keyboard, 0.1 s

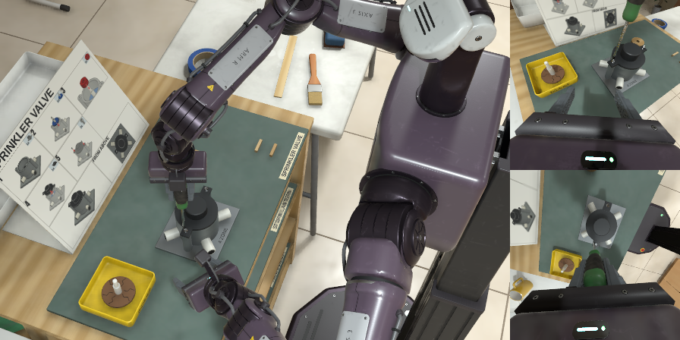R -137 1185 783, -2 100 1, 100 2 3, 29. L -108 1303 662, -44 65 62, 82 0 58, 76. Base. Camera 1434, 1 81 58, 100 -1 0

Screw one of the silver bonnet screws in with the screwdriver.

R> e11 x29
